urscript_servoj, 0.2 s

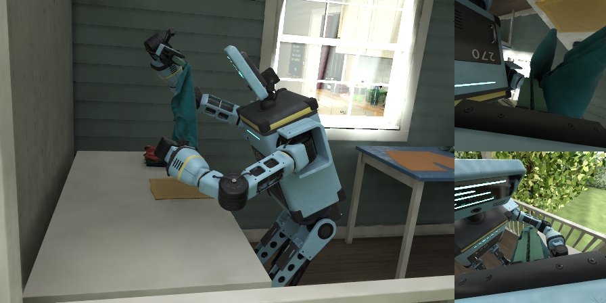R joints 128 14 -37 55 138 -104 -57, 456 -60 1404, -49 81 -32, 76 58 29, 2. L joints 92 28 -60 92 140 -81 -71, 414 7 1064, -61 -75 -25, 77 -64 3, 3. Torso joints 413. Base. Camera 723 1634 1514, -26 -93 -26, -97 25 8
servoj([2.2398, 0.2460, -0.6401, 0.9655, 2.4147, -1.8065, -0.9939]) # right
rq_move(249) # right
servoj([1.6104, 0.4969, -1.0491, 1.6016, 2.4426, -1.4069, -1.2392]) # left
rq_move(249) # left
set_torso([0.413])
set_base([0.000, 0.000, 0.0000])

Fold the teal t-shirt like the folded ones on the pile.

servoj([2.2296, 0.2706, -0.6415, 1.0103, 2.4029, -1.7690, -0.9561]) # right
rq_move(255) # right
servoj([1.6657, 0.5078, -1.0518, 1.5675, 2.3971, -1.4641, -1.2489]) # left
